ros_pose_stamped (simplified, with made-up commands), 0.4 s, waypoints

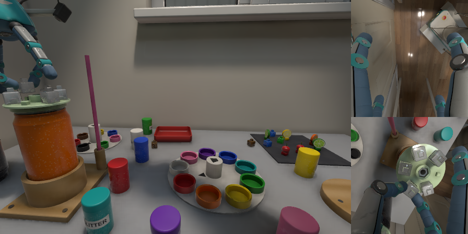R 523 -54 214, -16 -8 -98, -44 90 0, 12, tips 0 -13 122, 79 0 121, 0 12 122, -75 0 122. L 389 266 340, 0 0 -100, 0 -100 0, 126, tips 0 73 123, 73 0 123, 0 -73 123, -73 0 123. Base. Head -42 16. Camera 147 -62 232, 71 -64 -28, -67 -74 0
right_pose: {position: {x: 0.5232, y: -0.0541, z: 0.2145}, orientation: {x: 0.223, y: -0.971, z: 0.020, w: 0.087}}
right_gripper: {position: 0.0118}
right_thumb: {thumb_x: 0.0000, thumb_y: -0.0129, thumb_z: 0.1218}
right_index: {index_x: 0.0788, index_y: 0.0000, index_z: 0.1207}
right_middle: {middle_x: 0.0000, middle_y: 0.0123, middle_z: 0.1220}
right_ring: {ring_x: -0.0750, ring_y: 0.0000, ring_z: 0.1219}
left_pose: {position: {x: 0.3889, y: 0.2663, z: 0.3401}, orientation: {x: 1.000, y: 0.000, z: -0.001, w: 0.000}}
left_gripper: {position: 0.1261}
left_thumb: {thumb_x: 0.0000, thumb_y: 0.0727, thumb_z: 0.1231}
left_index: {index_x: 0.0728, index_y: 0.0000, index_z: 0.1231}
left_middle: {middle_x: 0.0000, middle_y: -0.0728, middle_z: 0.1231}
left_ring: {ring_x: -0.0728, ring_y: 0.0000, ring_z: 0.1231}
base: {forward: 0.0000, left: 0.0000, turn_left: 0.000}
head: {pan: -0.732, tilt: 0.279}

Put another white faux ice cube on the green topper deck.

right_pose: {position: {x: 0.5220, y: -0.0550, z: 0.2058}, orientation: {x: 0.227, y: -0.969, z: 0.019, w: 0.094}}
right_gripper: {position: 0.0000}
right_thumb: {thumb_x: 0.0000, thumb_y: 0.0061, thumb_z: 0.1095}
right_index: {index_x: 0.0785, index_y: 0.0000, index_z: 0.1209}
right_middle: {middle_x: 0.0000, middle_y: -0.0155, middle_z: 0.1016}
right_ring: {ring_x: -0.0750, ring_y: 0.0000, ring_z: 0.1218}
base: {forward: 0.0001, left: 0.0000, turn_left: -0.001}
